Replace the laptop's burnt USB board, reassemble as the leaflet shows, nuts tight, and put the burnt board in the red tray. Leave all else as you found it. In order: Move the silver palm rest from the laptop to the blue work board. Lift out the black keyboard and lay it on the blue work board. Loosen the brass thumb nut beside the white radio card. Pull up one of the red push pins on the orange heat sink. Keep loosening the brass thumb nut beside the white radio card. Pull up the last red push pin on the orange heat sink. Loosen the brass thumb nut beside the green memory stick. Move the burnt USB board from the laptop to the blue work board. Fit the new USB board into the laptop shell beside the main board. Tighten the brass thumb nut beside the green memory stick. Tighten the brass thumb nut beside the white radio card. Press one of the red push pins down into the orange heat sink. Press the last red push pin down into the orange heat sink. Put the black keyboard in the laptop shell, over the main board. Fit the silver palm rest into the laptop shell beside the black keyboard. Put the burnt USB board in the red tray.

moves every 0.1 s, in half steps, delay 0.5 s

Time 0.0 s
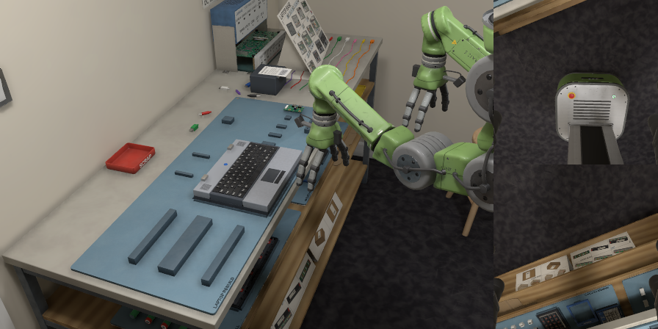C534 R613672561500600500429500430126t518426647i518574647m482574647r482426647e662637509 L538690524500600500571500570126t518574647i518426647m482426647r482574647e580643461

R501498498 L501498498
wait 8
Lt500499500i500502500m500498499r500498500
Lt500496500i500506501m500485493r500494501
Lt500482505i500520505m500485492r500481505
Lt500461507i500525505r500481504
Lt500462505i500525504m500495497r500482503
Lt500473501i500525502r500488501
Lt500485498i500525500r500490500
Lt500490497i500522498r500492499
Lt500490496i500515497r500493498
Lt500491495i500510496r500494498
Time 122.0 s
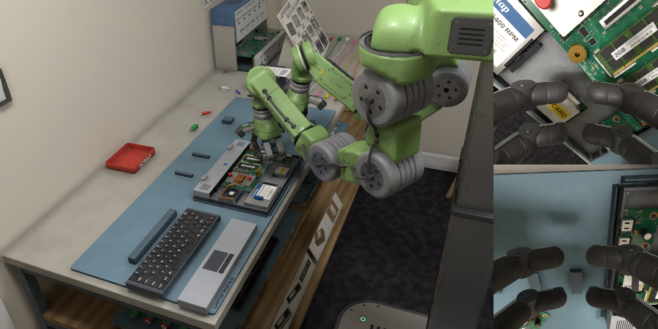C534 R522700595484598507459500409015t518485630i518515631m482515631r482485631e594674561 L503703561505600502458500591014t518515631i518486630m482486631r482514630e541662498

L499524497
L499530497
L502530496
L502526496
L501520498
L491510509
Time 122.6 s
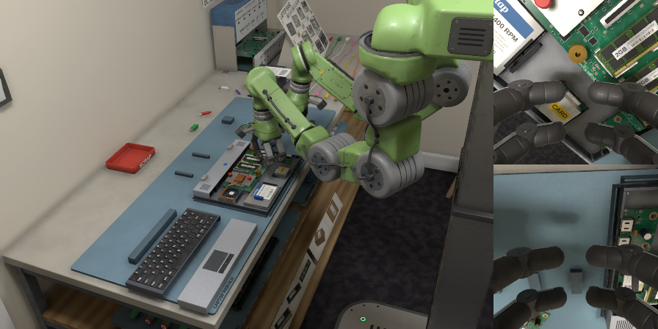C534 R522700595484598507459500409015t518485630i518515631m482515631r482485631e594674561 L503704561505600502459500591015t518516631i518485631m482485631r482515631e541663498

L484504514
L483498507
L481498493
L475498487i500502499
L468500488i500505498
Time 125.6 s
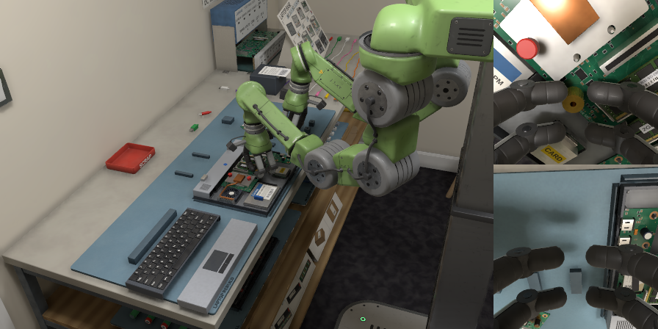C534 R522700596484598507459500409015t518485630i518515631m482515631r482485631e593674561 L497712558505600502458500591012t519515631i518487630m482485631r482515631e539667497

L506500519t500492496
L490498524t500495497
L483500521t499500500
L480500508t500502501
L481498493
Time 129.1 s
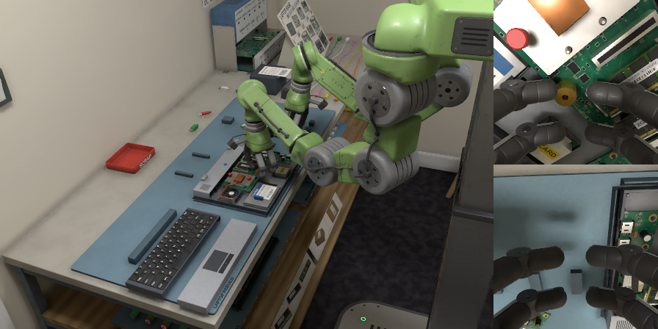C534 R522699595484598507459500409015t518485630i518515631m482515631r482485631e593674561 L496712560505600502458500591019t518515631i518480632m482485631r482515631e538666499

L531502500t500495498
L522502509t500493497
L506500519t500492497
L491498522t500495498
L483500521t500501500
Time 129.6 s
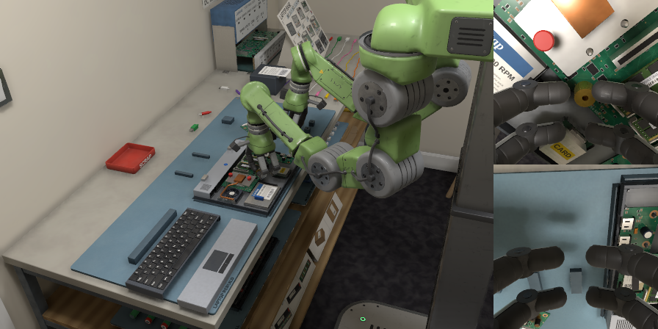C534 R522700595484598507459500409015t518485630i518515631m482515631r482485631e593674561 L499711557505600502458500591016t519520632i518488629m482485631r482515631e541667495

L480500508
L481498493
L475498487
L465500485
L475500483i500507498
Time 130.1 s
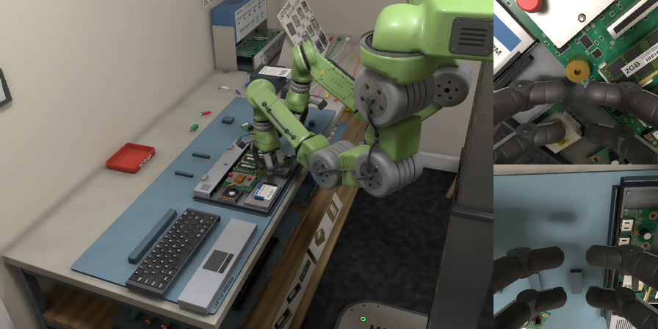C534 R522699595484598507459500409015t518485630i518515631m482515631r482485631e594674561 L502712561505600502459500591012t519513630i518485630m482485631r482515631e541667498

L492498480i500509497
L507498477i500507497
L514498478i500504498
L521498486
L526498497i500499501
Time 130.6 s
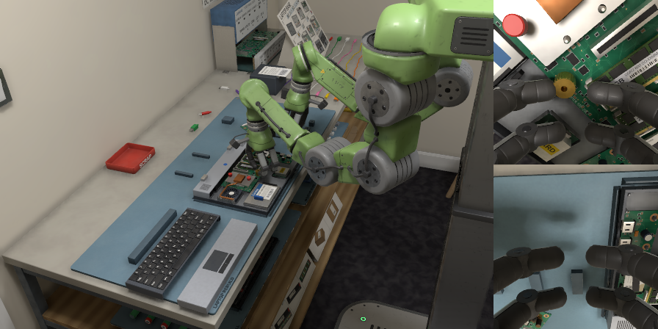C534 R522699595483598507459500409015t518485630i518515631m482515631r482485631e593674561 L497712561505600502458501591021t519515630i518478633m482485631r482515631e538666499

L531502500i500497502
L531502500t500495498
L522502509t500493498
L507500517t500492497i500499500
L493498523
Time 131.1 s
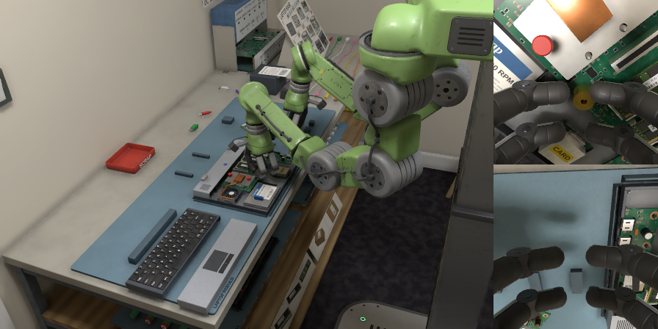C534 R522700595484598507459500409015t518485630i518515631m482515631r482485631e593674561 L498712557504600502458500591015t519518632i518488629m482485631r482515631e540667495

L482500522t500501500
L480500508
L481498493
L473498486
L462500486
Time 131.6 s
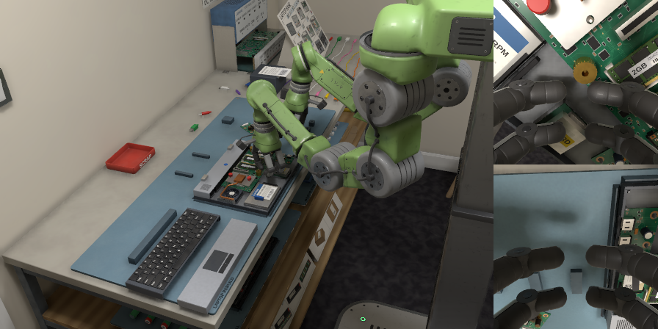C534 R522699595484598507459500409015t518485630i518515631m482515631r482485631e594674561 L503712560505600502459500591013t519514630i518485631m482485631r482515631e542667496

L464500486i500505498
L480502495i500509497
Li500510497
Li500510497
Li500511496
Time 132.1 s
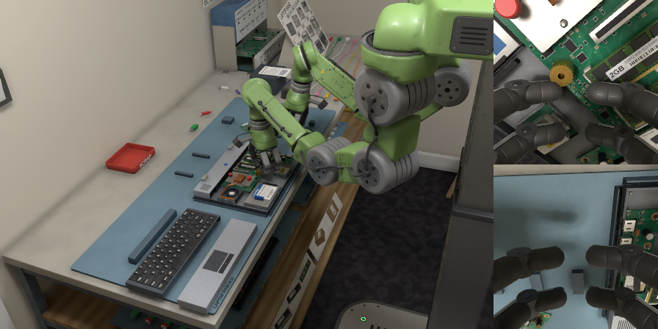C534 R523699596483598507459500409015t518485630i518515631m482515631r482485631e594674561 L500712562506600502458501591019t519515630i518480632m482485631r482515631e539666499

L501500498i500512495
L503500490i500513495
L505500482i500513495
L508498479i500511495
L513498479
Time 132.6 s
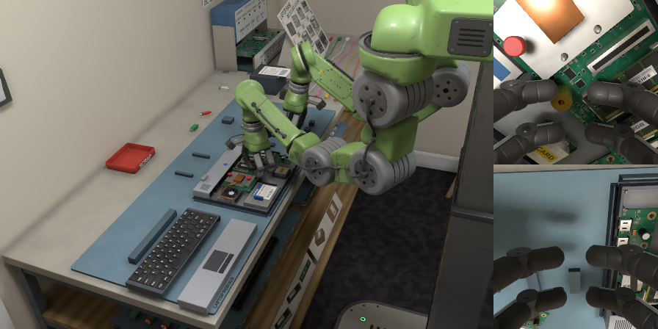C534 R521700595484598507459500409015t518485630i518515631m482515631r482485631e593674561 L495712560505600502458500591020t519515630i518479632m482485631r482515631e537666499

L520498488i500503497
L527498500i500496502
L533500501i500493503
L534502499i500493504
L523502507t500494498i500495502
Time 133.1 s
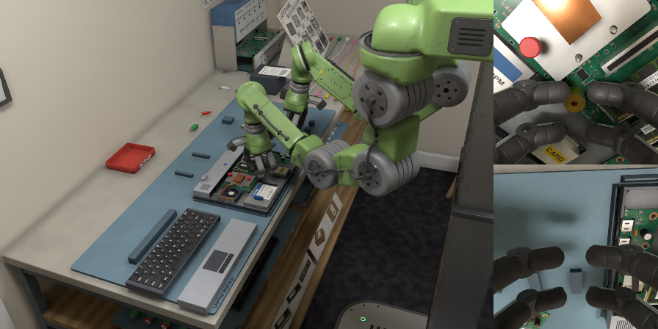C534 R522700595484598507459500409015t518485630i518515631m482515631r482485631e593674561 L497712558505600502458500591010t519515630i518489629m482485631r482515631e539667497

L506502519t500493497
L490500524
L480498521t499500500
L481498506t500502501
L481498493
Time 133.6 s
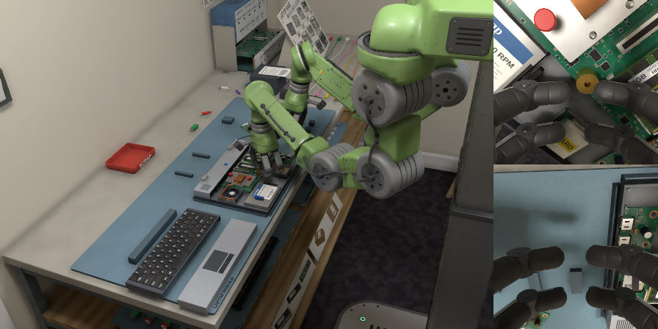C534 R522700596484598507459500409015t518485630i518515631m482515631r482485631e594674561 L502712558505600502459500591017t519520632i518487630m482485631r482515631e542668495

L475500487i500503499
L467500486i500505498
L477500484i500508497
L495498479i500510496
L507498477i500508497
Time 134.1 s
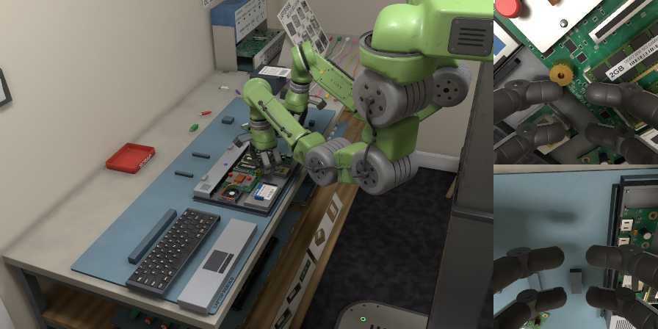C534 R522700595484598507459500409015t518485630i518515631m482515631r482485631e593674561 L500712563506600502458501591017t518514630i518482631m482485631r482515631e540666499

L514498478
L520498488
L526498497i500498501
L531502500t500497499i500497502
L531502500t500495498i500496502
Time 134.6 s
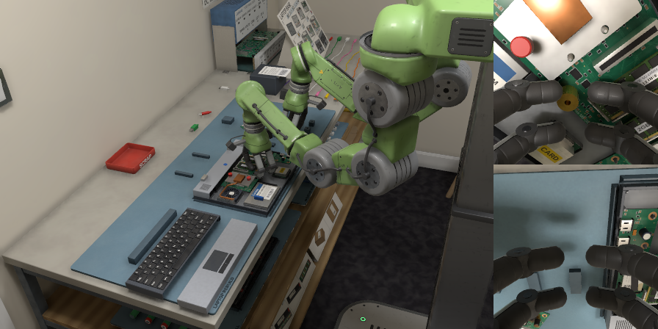C534 R521700595484598507459500409015t518485630i518515631m482515631r482485631e593674561 L496712559506600502458500591016t519516631i518484630m482485631r482515631e538666498

L521502506t499493497
L507502517t499492497
L493500523
L482498522t500501500
L480498508
